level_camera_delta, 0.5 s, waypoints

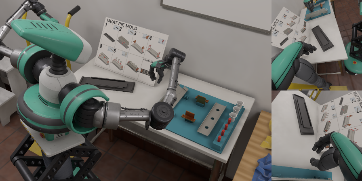R 123 974 1297, 0 100 0, -66 0 75, 20, tips 15 29 124, 23 64 126, 6 64 125, -10 41 65, -22 39 59. L -457 876 1540, -5 97 -24, -98 0 21, 96, tips 15 12 123, 21 -106 124, 4 -106 125, -13 -107 122, -28 -104 102. Base. Camera 1105, 1 63 78, 100 -2 0

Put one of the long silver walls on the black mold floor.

R577511460499468500501t500500500i500501500m500500500r500499501l501500501 B500500500
